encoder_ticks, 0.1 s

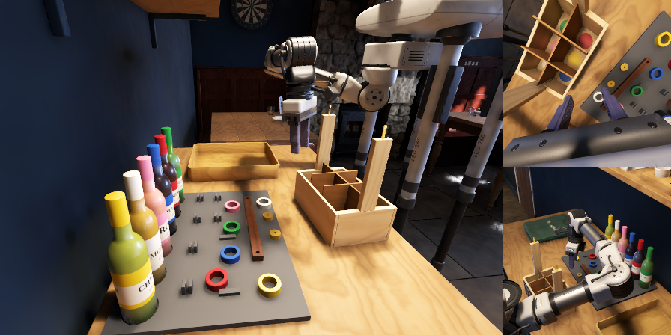R joints 24 105 -81 109 112 -90 -50, 605 265 215, -8 7 -99, 68 73 0, 52. Torso joints 684. Base. Camera 847 864 427, -17 -90 -40, -98 18 2
2316,3247,1129,3288,3324,1025,1482,52,684,0,0,2048

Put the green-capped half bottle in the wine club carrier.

2338,3251,1128,3233,3335,1027,1517,52,682,0,0,2048
